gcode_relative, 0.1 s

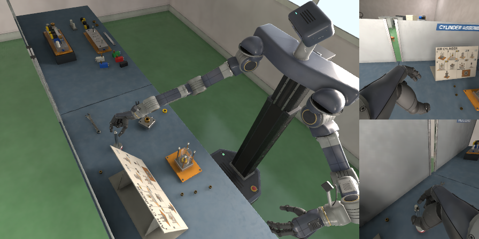R 766 -345 143, 61 30 -73, 44 -90 0, 21, tips 15 21 125, 15 72 126, 7 43 74, -10 40 67, -22 39 60. L 482 400 312, 11 -61 -79, -98 -18 0, 69, tips 15 -4 125, 24 -89 125, 6 -88 125, -10 -40 66, -21 -39 60. Base. Camera 999 371 1122, -44 -48 -76, -82 57 11

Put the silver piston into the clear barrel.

T1 G91 G1 X0.4 Y0.0 Z-0.9 A0.0 B0.0 C0.0 S21.2
T2 G91 G1 X0.0 Y0.0 Z0.0 A0.0 B0.0 C0.0 S69.6
